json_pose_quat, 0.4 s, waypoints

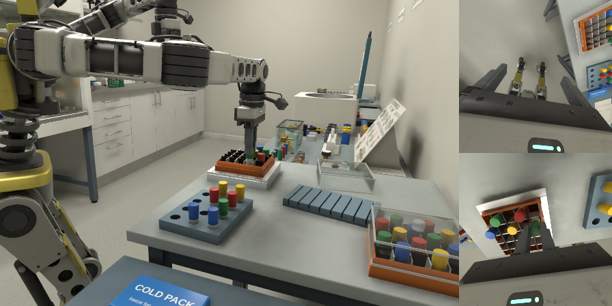R 517 -286 101, 0 0 -100, -78 -62 0, 20. L 402 27 326, 0 0 -100, 0 -100 0, 110. Base. Camera 25 -983 337, 50 82 -28, 86 -51 3
{"right": {"position": [0.517, -0.286, 0.101], "rotation": [0.001, -0.900, 0.435, 0.001], "gripper": 0.020}, "left": {"position": [0.402, 0.027, 0.326], "rotation": [0.000, 1.000, 0.000, 0.000], "gripper": 0.110}, "base": [0.000, 0.000, 0.000]}

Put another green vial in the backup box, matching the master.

{"right": {"position": [0.518, -0.286, 0.081], "rotation": [0.000, -0.901, 0.433, 0.001], "gripper": 0.016}, "left": {"position": [0.403, 0.028, 0.326]}, "base": [0.001, 0.000, 0.000]}
